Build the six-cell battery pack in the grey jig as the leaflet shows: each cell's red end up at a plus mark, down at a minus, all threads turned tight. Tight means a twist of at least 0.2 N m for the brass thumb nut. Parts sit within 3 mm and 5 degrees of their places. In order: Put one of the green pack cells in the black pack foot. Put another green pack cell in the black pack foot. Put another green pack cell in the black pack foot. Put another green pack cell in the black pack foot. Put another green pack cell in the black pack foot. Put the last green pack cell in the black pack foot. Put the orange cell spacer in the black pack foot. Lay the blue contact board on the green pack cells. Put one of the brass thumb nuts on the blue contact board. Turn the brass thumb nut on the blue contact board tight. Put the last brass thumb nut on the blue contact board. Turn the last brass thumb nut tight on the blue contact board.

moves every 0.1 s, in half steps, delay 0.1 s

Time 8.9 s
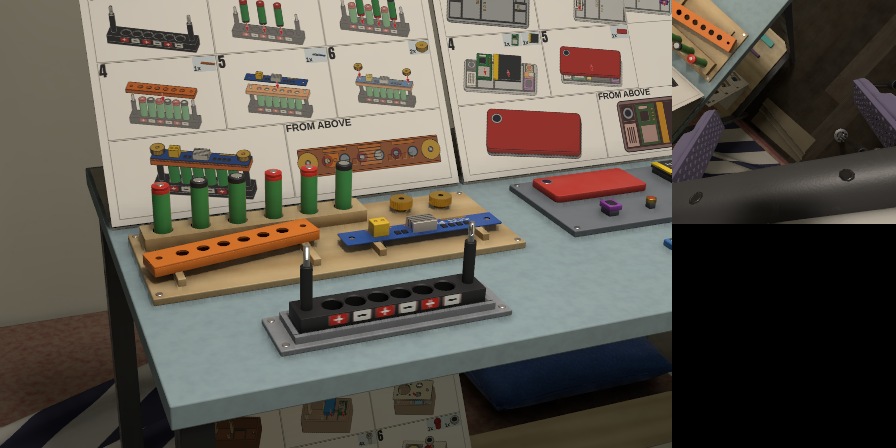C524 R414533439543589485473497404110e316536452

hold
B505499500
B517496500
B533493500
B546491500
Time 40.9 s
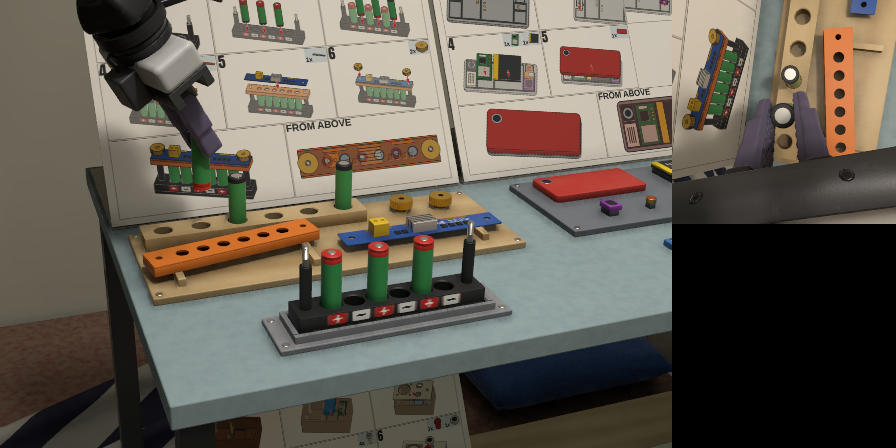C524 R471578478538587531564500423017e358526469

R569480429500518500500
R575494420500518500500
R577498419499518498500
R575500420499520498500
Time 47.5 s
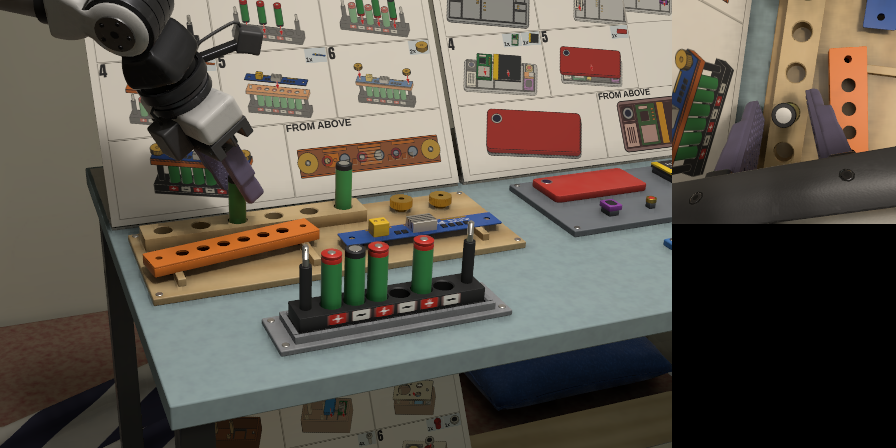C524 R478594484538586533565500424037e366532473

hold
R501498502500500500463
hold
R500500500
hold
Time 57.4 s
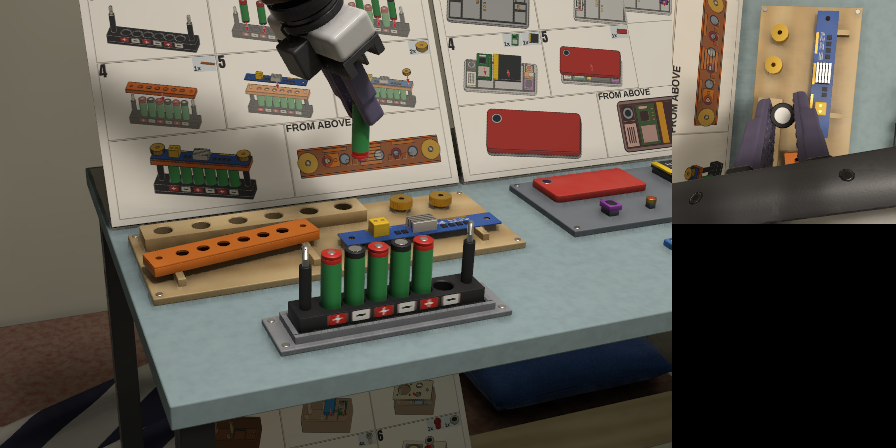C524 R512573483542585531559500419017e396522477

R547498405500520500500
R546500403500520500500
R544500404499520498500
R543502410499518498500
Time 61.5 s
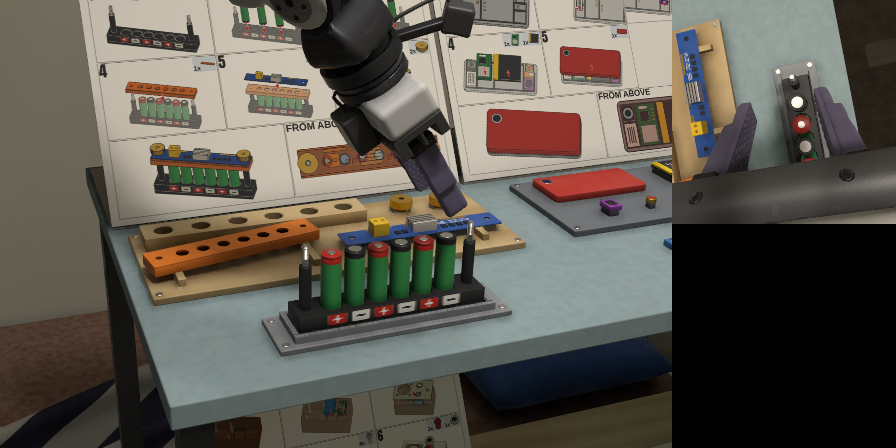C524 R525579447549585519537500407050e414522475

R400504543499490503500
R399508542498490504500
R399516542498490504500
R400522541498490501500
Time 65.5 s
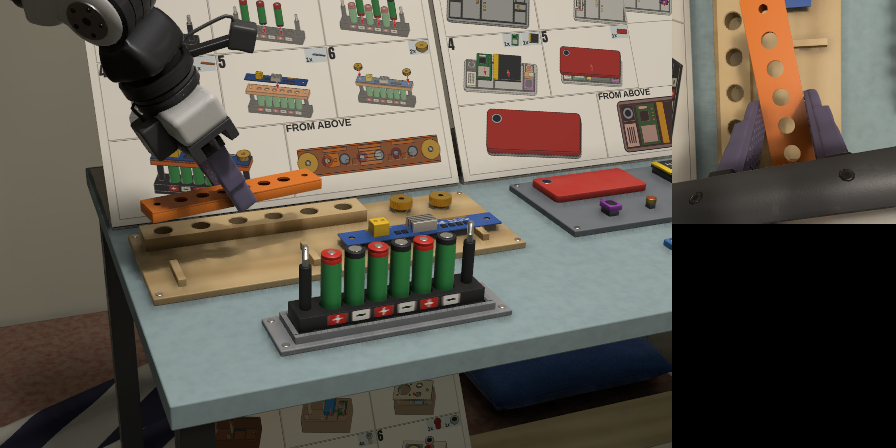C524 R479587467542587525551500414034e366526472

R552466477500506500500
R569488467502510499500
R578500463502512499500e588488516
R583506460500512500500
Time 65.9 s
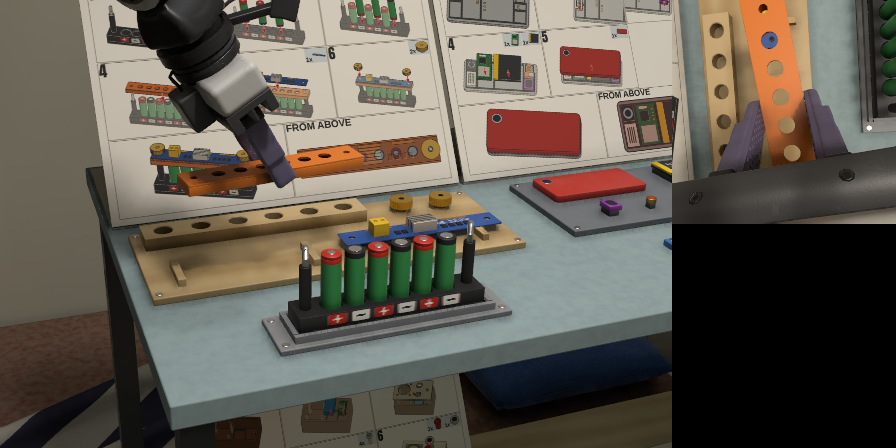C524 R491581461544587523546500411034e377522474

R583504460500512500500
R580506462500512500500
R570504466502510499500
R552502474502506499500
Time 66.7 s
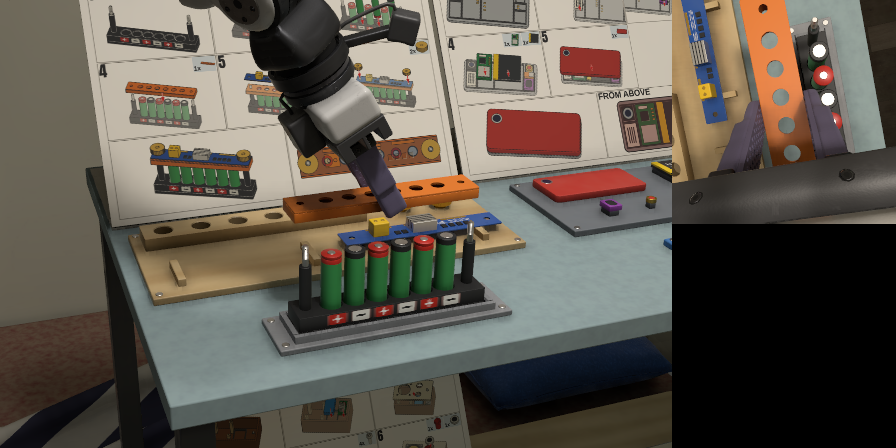C524 R514582450546587517536500407034e405522476

hold
R501500490
R502500480
R504500469502502499500
R506502461
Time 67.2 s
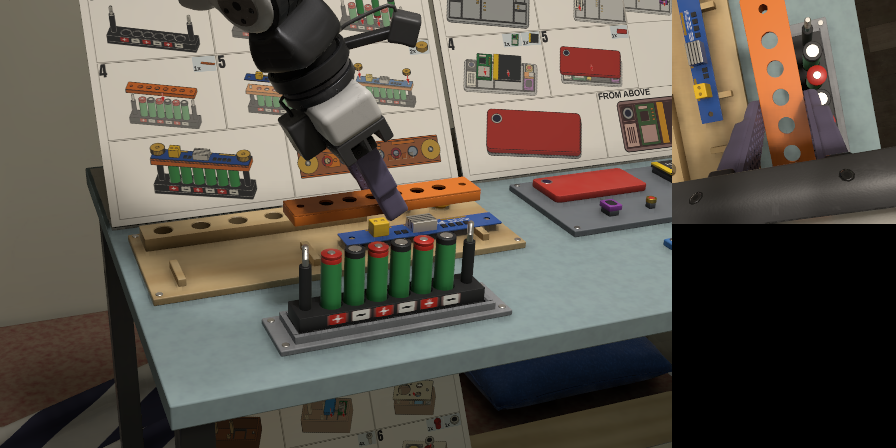C524 R515582448546587517536500407034e406522476

R505504466
R503504475
R502506487
R501508494
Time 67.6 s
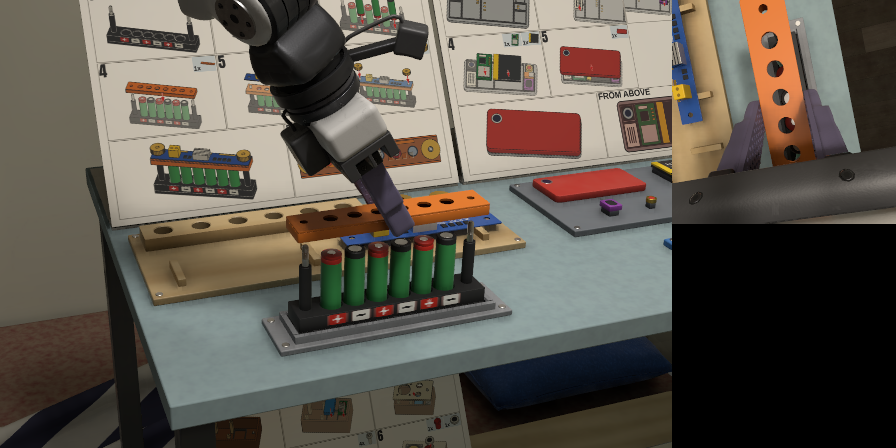C524 R516583441547587518535500406034e410521475

R501510497
R500512500
R500514500
R500516500
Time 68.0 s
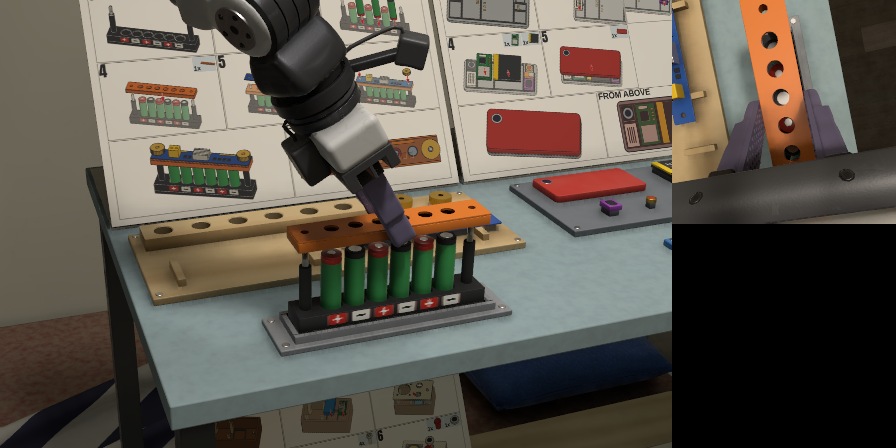C524 R516585440547587518535500406034e411522475

R500518500
R500518500
R500516500
R500510500
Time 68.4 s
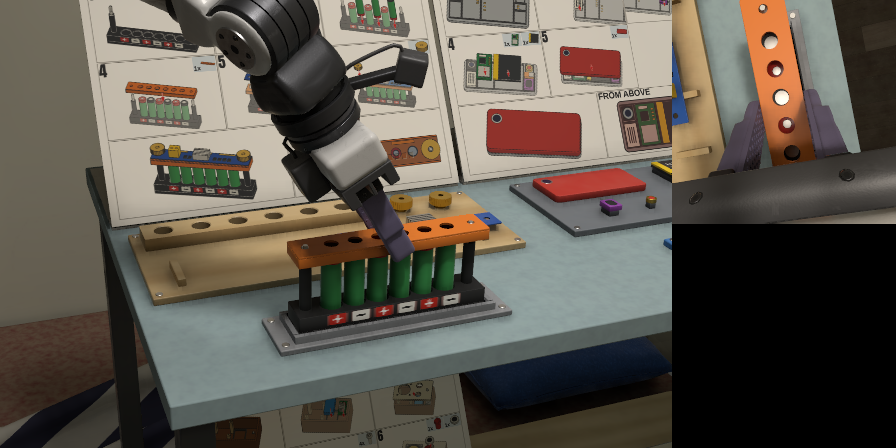C524 R516589440547587517535500406034e412524476

R499506498
hold
R500502500500502500500
hold
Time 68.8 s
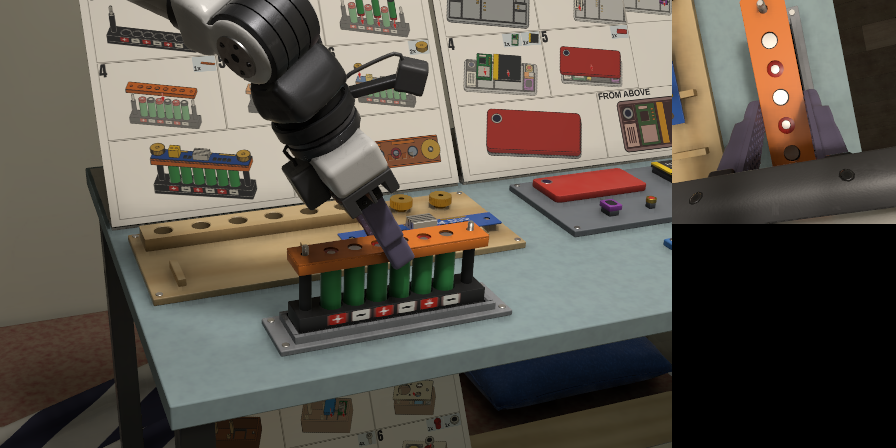C524 R516590440546587518535500406034e412525476

hold
R500502500500500500516
hold
hold
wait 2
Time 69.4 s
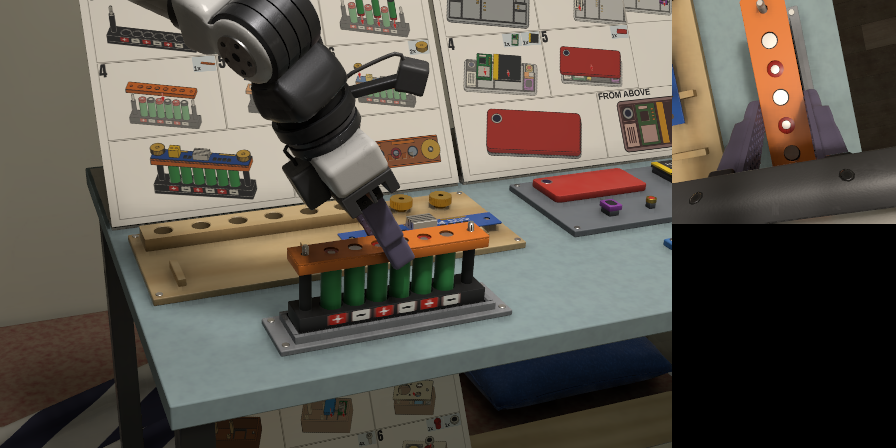C524 R516590440546587517535500406038e412525476

hold
hold
hold
R500484500
R500466500500500500488
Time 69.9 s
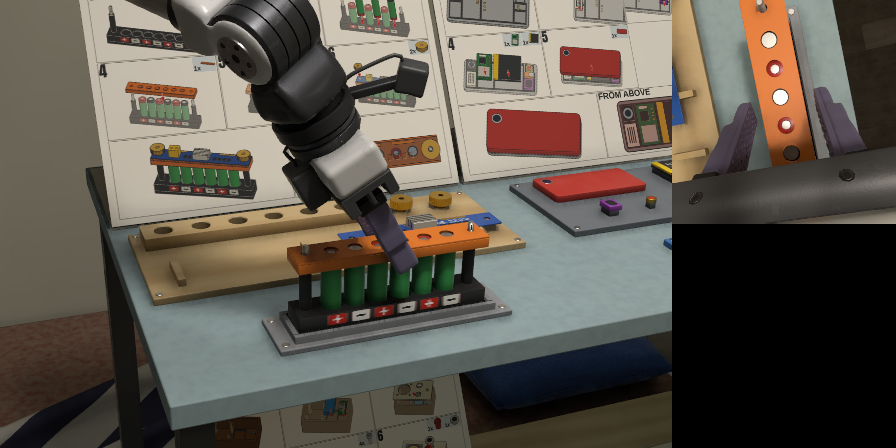C524 R516590440546587517535500406050e412525476

R501444502
R501432506
R506444525
R513468548502500499500
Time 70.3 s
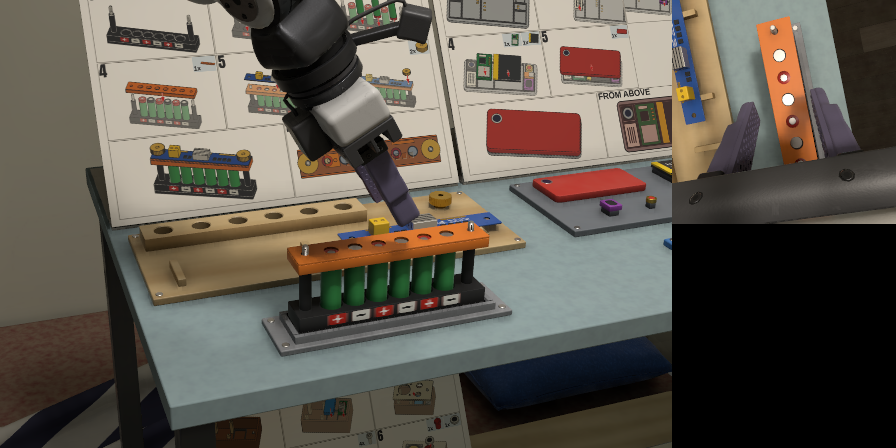C524 R516578441546587517534500406038e410520475

R521488576501500497500
R526500595501500497500
R527512604502500496500
R526520602501500494500
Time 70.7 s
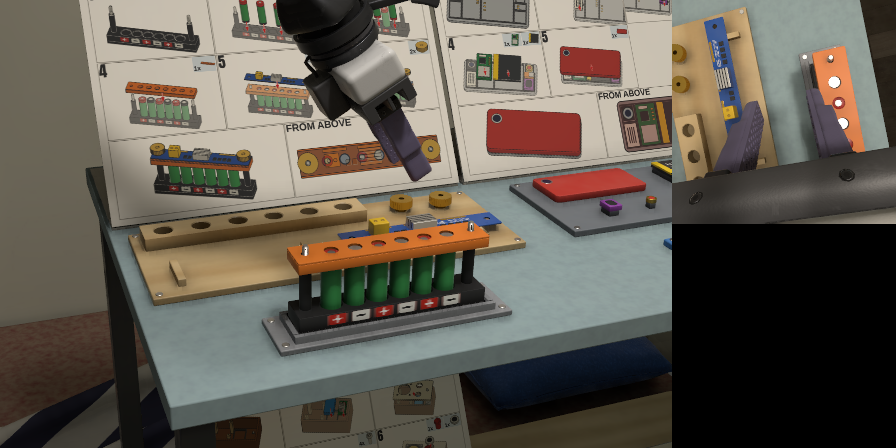C524 R521576458548586518534500406038e407521476

R525528600
R524530591502498496500
R518524567
R511516540
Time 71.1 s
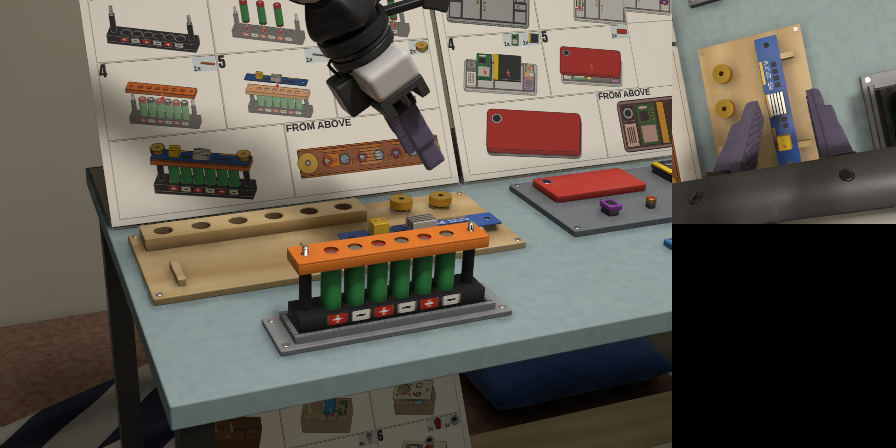C524 R526581478550585518535500406038e406529478

R505508520
hold
hold
hold
hold
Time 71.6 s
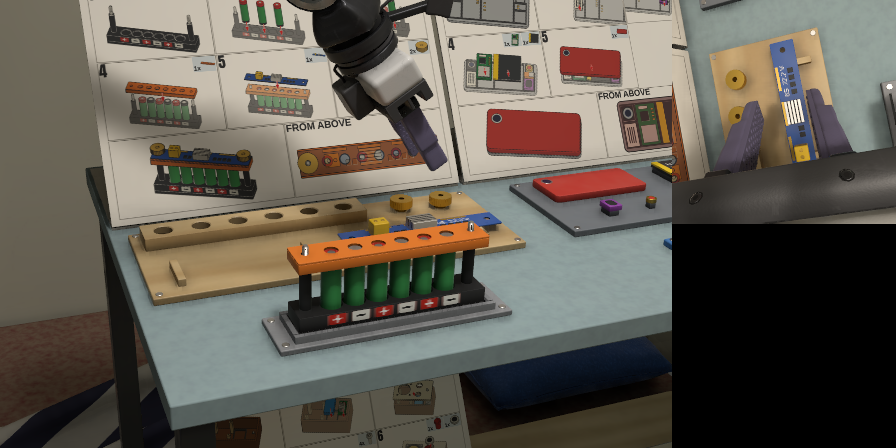C524 R527583482550584519535500406038e407531478

R499516498
R501536497
R501556497499502498500
R501566497
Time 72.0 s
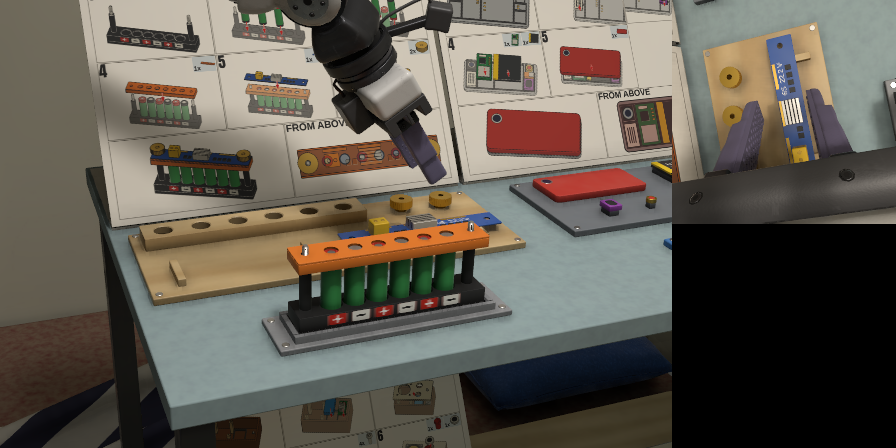C524 R527588482550584519535500406038e407532478

R499558498
R501540497
R499526498
R500516500
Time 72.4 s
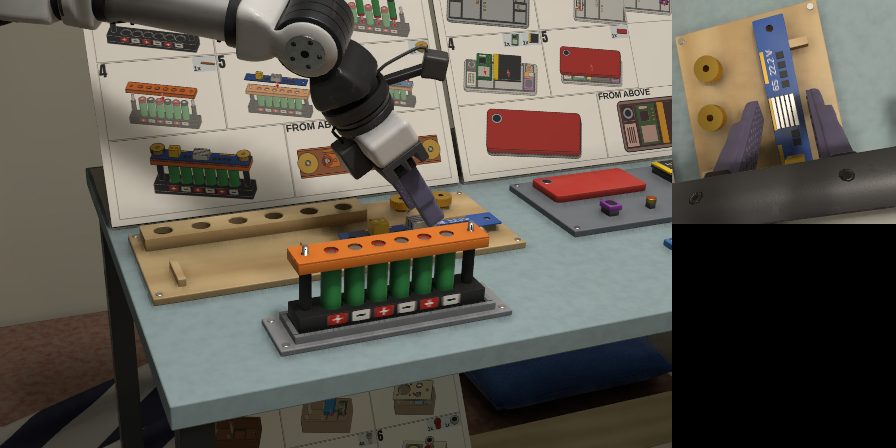C524 R527599482551584518535499406038e407539479

R500508500
hold
hold
R500500500500500500462
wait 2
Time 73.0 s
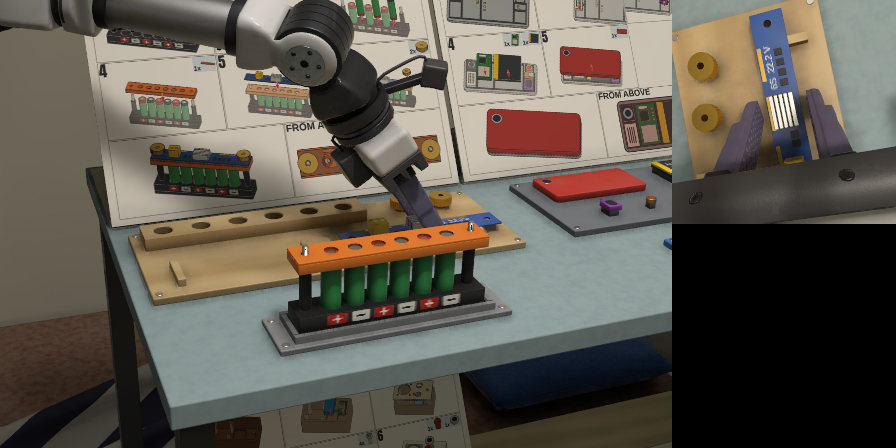C524 R527600482551584518535499406038e407540479

hold
hold
hold
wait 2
R500488500
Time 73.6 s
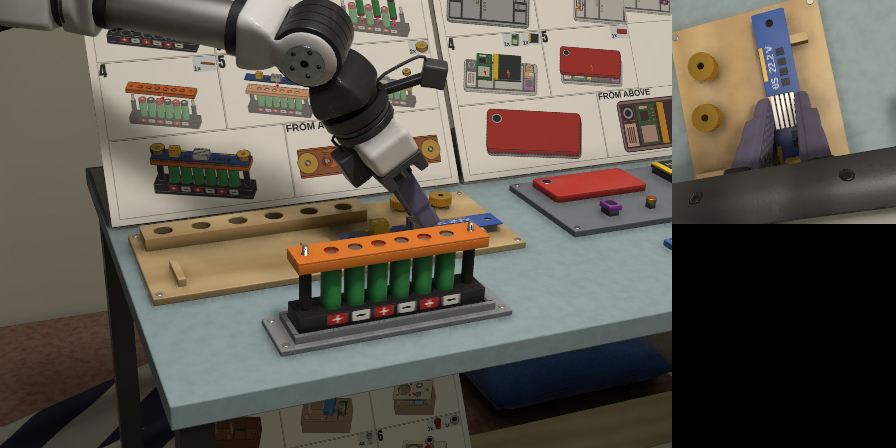C524 R527600482551584518535499406019e407540479

R500470500
R500442500
R499420498
R495416492
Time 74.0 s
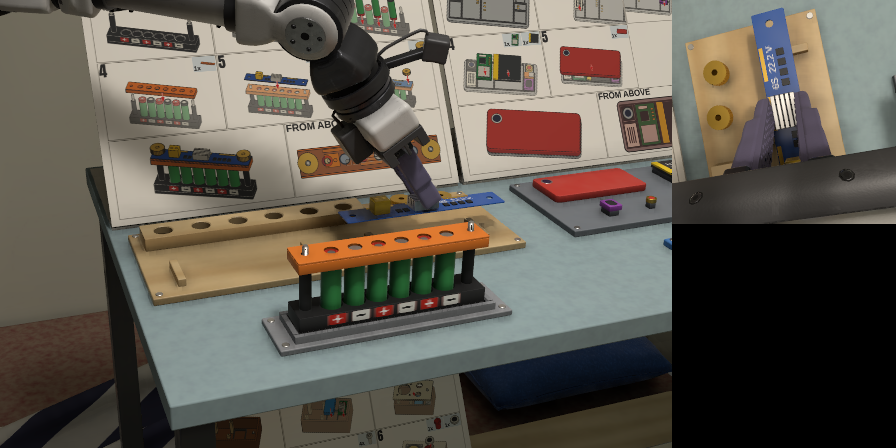C524 R527592481551584518535499406019e407537479

R491426478
R482452452
R473478430
R466496415
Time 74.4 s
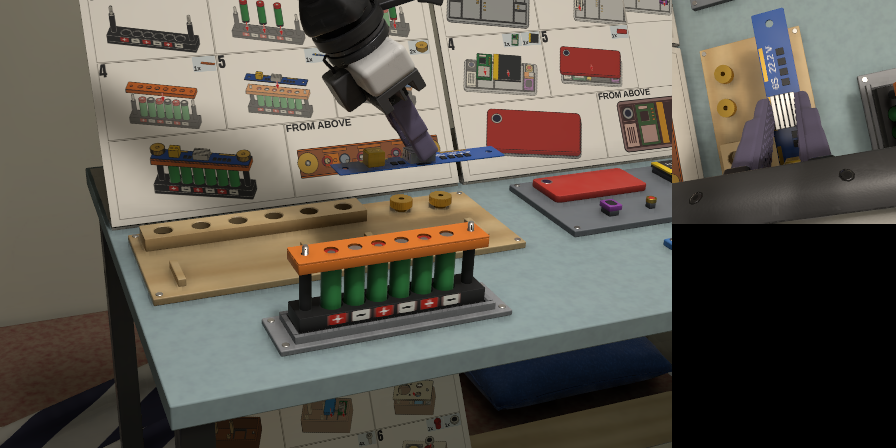C524 R524579474551584518534500406019e405528478

R463504410
R464506412
R467506417
R475504438
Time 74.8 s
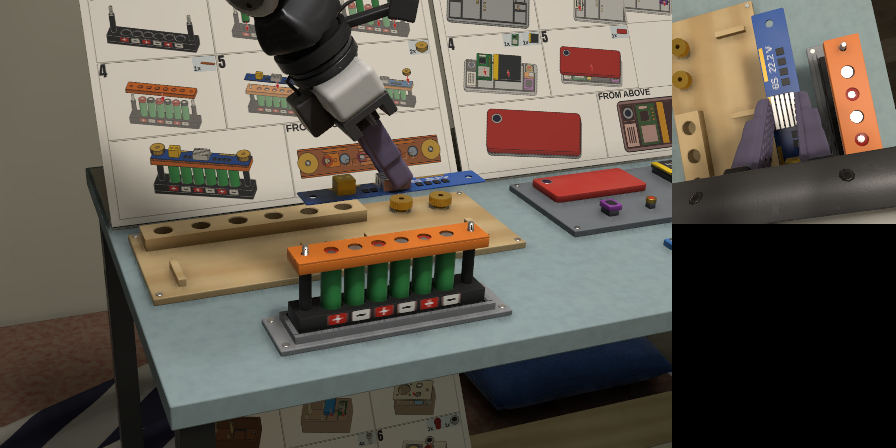C524 R516579455551584519535500406019e402524477

R485502460e504486495
R493502481
hold
hold
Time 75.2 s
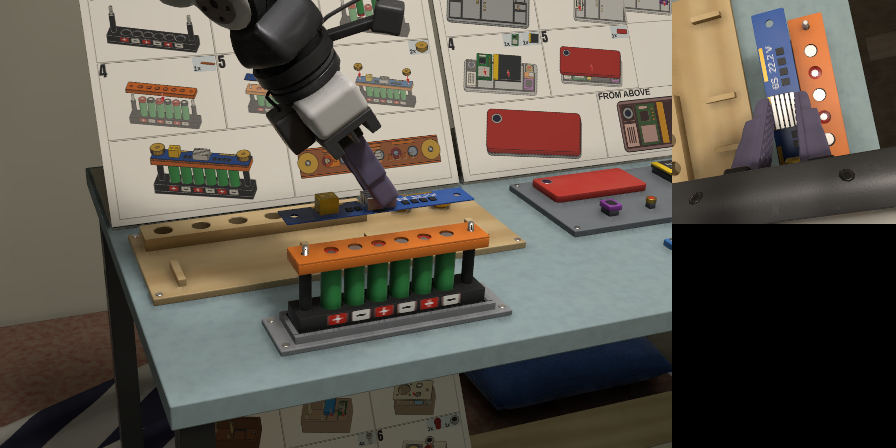C524 R513580448551584519535500406019e402522476

R500500500
R501500497
R504500491500498500500
R507500481
R510502470
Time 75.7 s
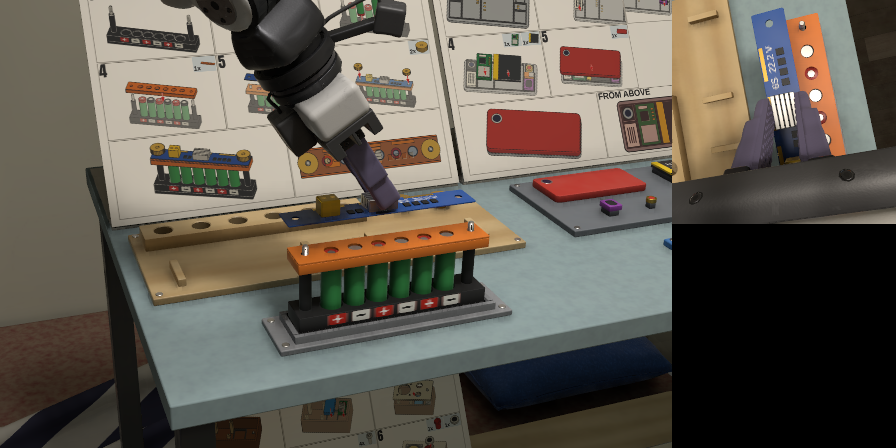C524 R514580447551584519535500406019e403522476

R512504467
R509506473
R506506487
R501508494
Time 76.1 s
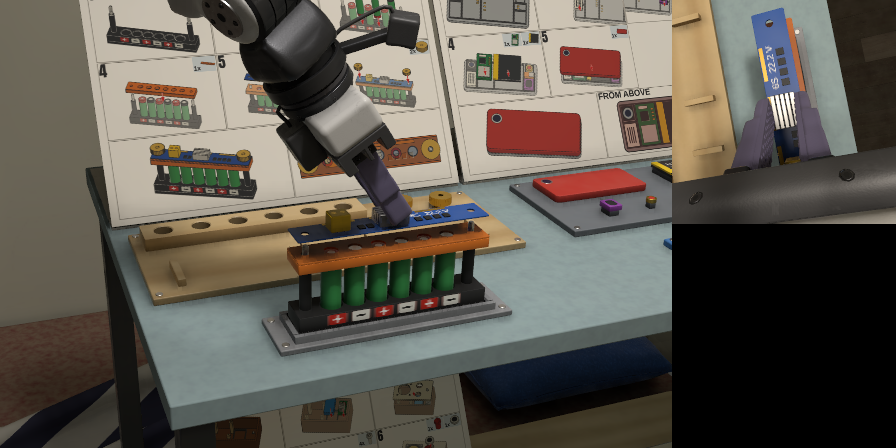C524 R516581441551584519535500406019e408521476

R499508498
R499512498
R500516500
R500516500
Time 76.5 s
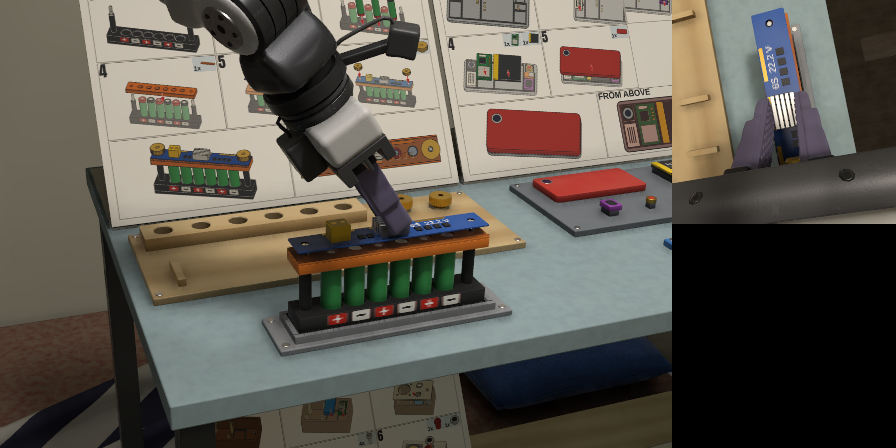C524 R516583440551584519535500406019e409522476

R500512500
R500506500
R500504500
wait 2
R500504500498498501517
hold
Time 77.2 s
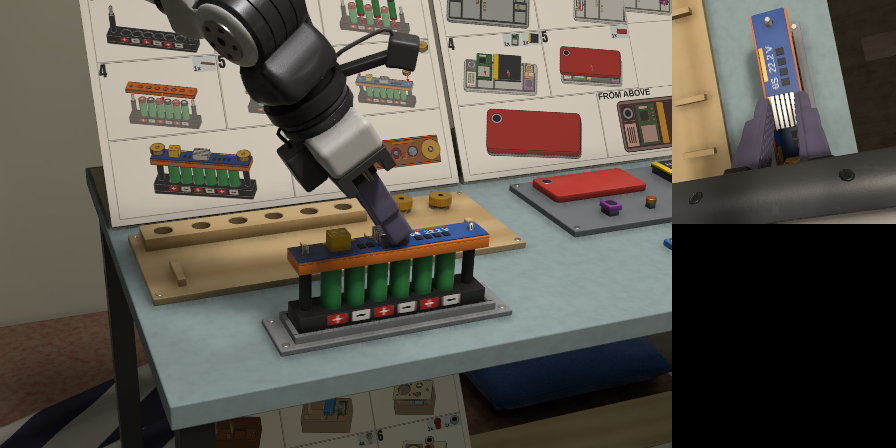C524 R516585440551584519535500406019e410523476

hold
hold
hold
hold
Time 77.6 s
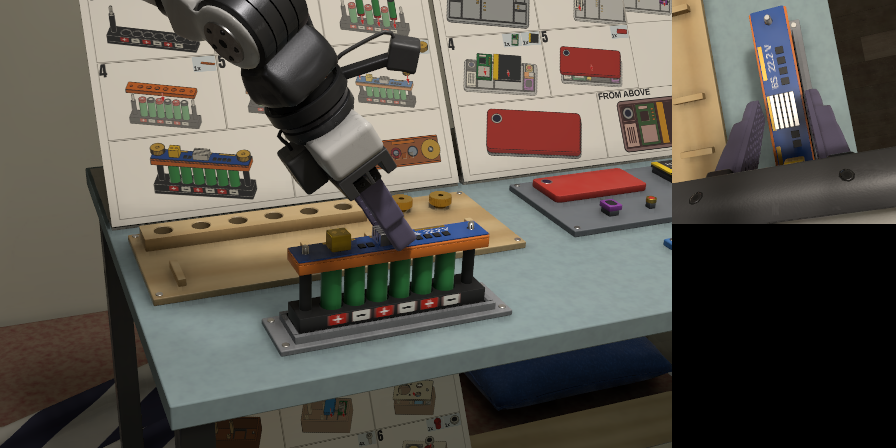C524 R516585440550584519536499407036e410524476

hold
hold
R500486500
R501470502500500500506
R501462506500496500500
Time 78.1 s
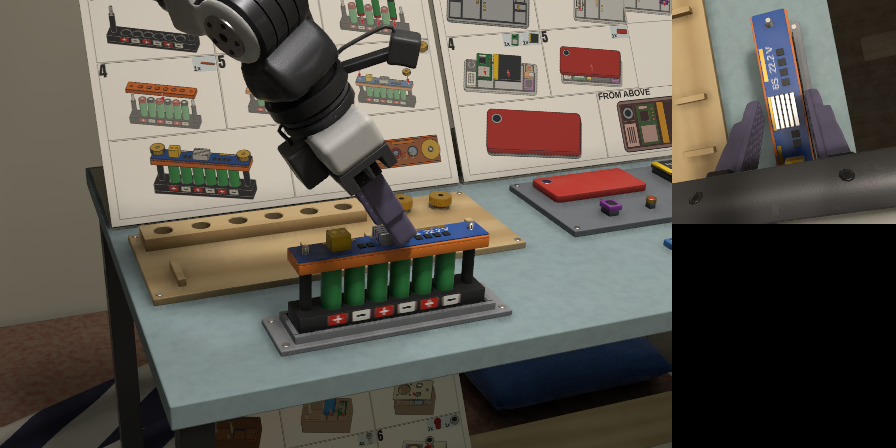C524 R516583440550584519536499407036e410523476

R504462514498488501500
R508478535494470506500
R513494555489450509500
R517506572486432511500
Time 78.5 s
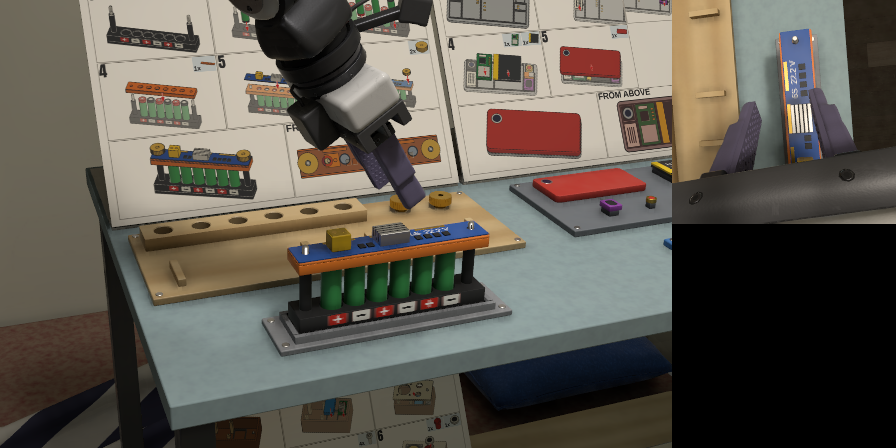C524 R517577446545586524550498414042e410519475

R517510581484424512500
R518510585483420515500
R517510584483420515500
R519512580483420511500
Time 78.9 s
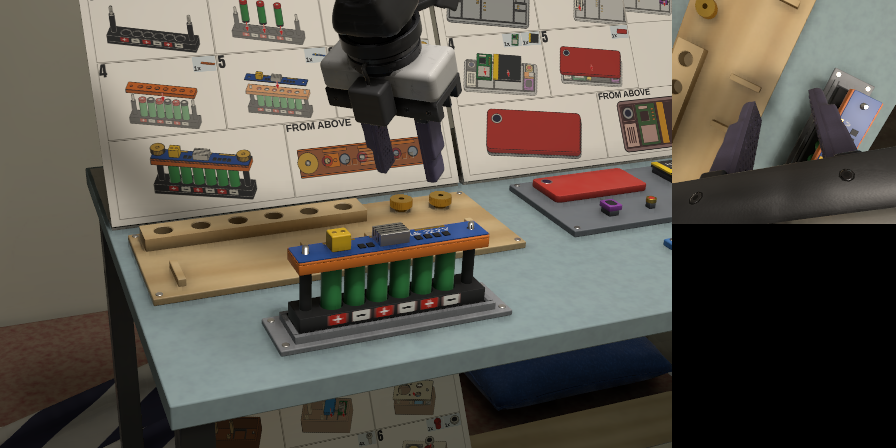C524 R521579463520593530589496454042e421519472

R521516579483420506500
R521520579481420500500
R524522580482422494500
R525524578480422491500
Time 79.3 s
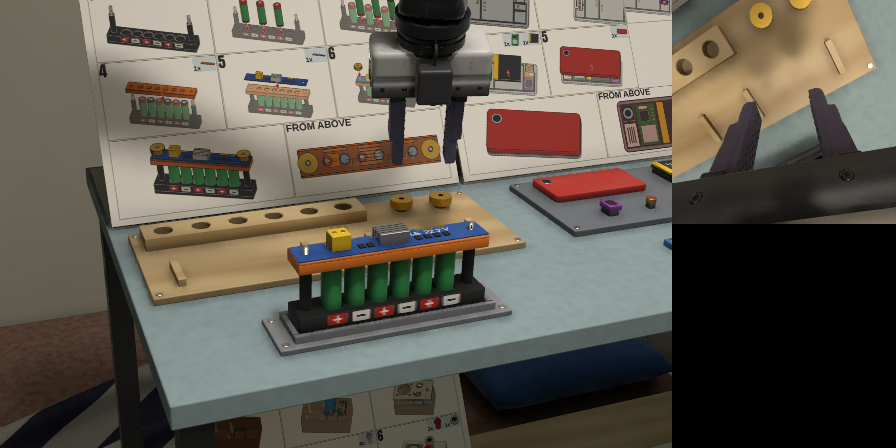C524 R525583479501598521599497512042e433524469

R529524576482422490500
R528524575482424490500
R526522569483430492500
R518516552489446493500
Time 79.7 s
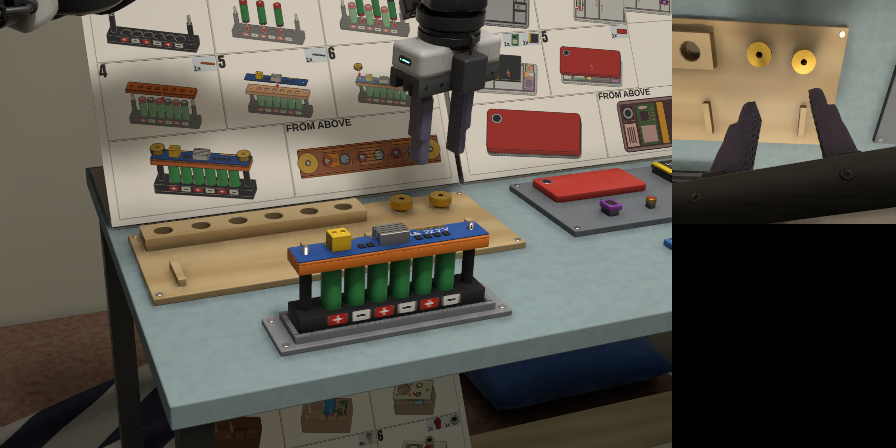C524 R531588496499600505576498565042e444532465

R514510534494466494500
R509504518498484497500
hold
hold
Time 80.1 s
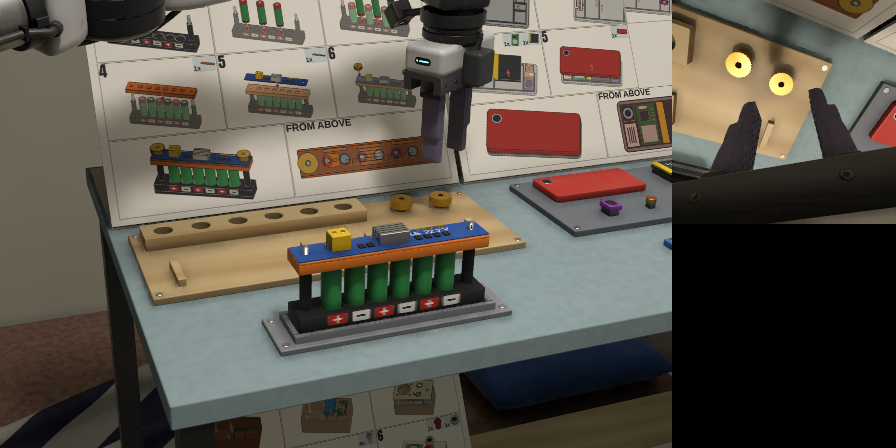C524 R533590502501600500560500580042e453537460

hold
R497512499
R497528499
R498546497
